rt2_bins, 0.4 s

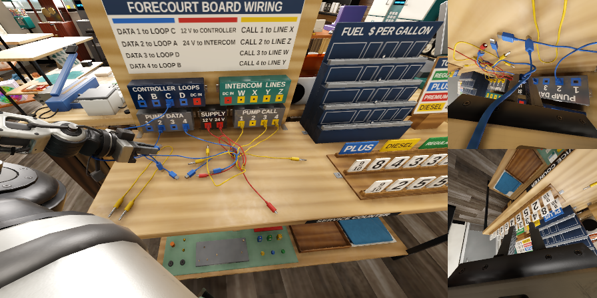R 445 -330 241, 64 0 -77, 0 100 0, 27. L 315 443 114, 74 -13 -66, 17 99 0, 15. Base. Head 32 43. Camera 111 43 472, 62 38 -68, 52 -85 0

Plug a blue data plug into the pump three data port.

0 128 128 128 128 128 128 191 155 147 128 127 126 187 255 128 128 128 128 128
